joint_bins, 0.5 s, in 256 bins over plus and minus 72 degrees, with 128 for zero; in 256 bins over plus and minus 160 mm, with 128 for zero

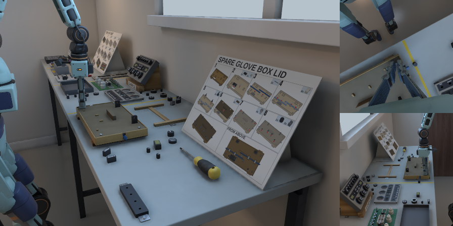R joints 8 22 15 139 -6 22 -156, 333 46 57, -4 5 -100, 22 97 4, 8. Torso joints 417. Base. Camera 143 -1172 422, 41 85 -33, 90 -44 -1

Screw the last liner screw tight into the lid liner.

116 127 115 128 141 128 171 10 128 128 128 128
